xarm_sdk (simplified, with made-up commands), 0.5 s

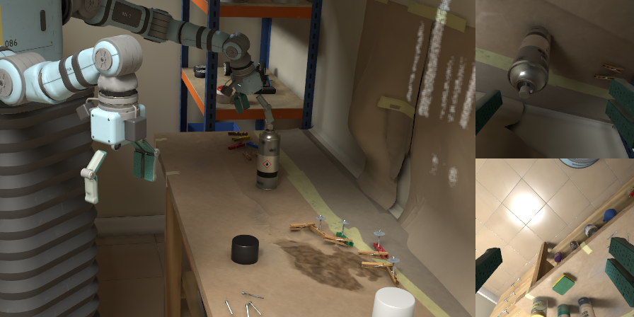R 552 -212 325, 0 0 -100, 0 100 0, 120. L 321 643 213, 14 35 -93, -93 38 0, 120. Camera 1268 -1004 785, -49 80 -35, 84 54 5
right.set_servo_cartesian([552.3, -211.5, 325.5, -179.9, 0.0, -180.0])
right.set_gripper_position(850)
left.set_servo_cartesian([321.5, 642.6, 212.9, 179.8, 22.1, -112.2])
left.set_gripper_position(850)

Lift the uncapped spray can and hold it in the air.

right.set_servo_cartesian([552.6, -211.8, 325.3, -180.0, 0.0, -180.0])
left.set_servo_cartesian([359.0, 620.5, 212.5, 179.8, 22.1, -111.7])
